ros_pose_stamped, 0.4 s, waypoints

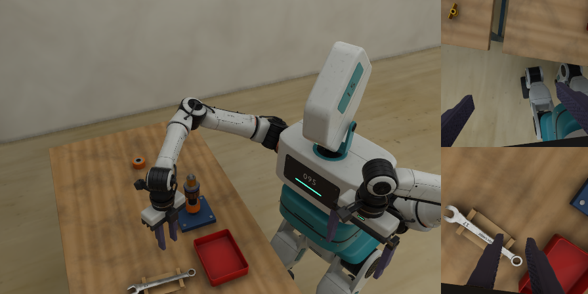R 539 -203 128, 0 0 -100, -99 -13 0, 35. L 279 247 299, 0 0 -100, 0 -100 0, 128. Base. Camera 924 501 1129, -50 -59 -63, -76 65 0
right_pose: {position: {x: 0.5387, y: -0.2028, z: 0.1281}, orientation: {x: -0.751, y: 0.661, z: -0.002, w: 0.000}}
right_gripper: {position: 0.0350}
left_pose: {position: {x: 0.2791, y: 0.2471, z: 0.2994}, orientation: {x: 1.000, y: 0.000, z: -0.001, w: 0.000}}
left_gripper: {position: 0.1280}
base: {forward: 0.0000, left: 0.0000, turn_left: 0.000}

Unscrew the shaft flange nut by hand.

right_pose: {position: {x: 0.4941, y: -0.2322, z: 0.1661}, orientation: {x: -0.439, y: 0.898, z: -0.001, w: -0.002}}
left_pose: {position: {x: 0.2789, y: 0.2470, z: 0.2996}, orientation: {x: 1.000, y: 0.000, z: 0.000, w: 0.000}}
base: {forward: -0.0001, left: 0.0000, turn_left: 0.000}
